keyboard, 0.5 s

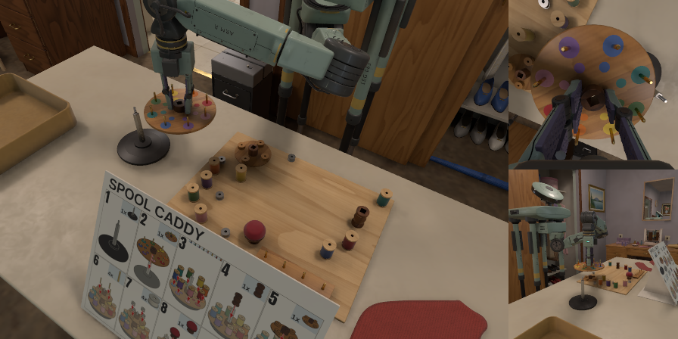R -156 526 699, -1 100 0, -100 -1 2, 30. Base. Camera 709, 4 73 68, 100 -5 0

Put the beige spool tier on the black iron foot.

> a40 r3 w8 e18 x9
